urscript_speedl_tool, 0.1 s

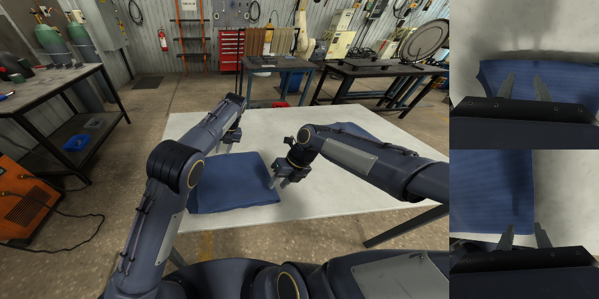R 193 470 314, -23 97 -3, 96 23 14, 39. L -9 459 487, -19 98 0, 98 19 4, 37. Base. Camera 1338, 0 68 73, 100 0 0

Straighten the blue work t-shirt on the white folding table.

speedl(in_tool([-0.023, 0.021, 0.004, 0.00, 0.00, 0.00]), a=5) # right
rq_move(172) # right
speedl(in_tool([0.006, 0.043, 0.001, 0.20, -0.09, -0.21]), a=5) # left
rq_move(169) # left
set_base([0.000, 0.000, 0.00])
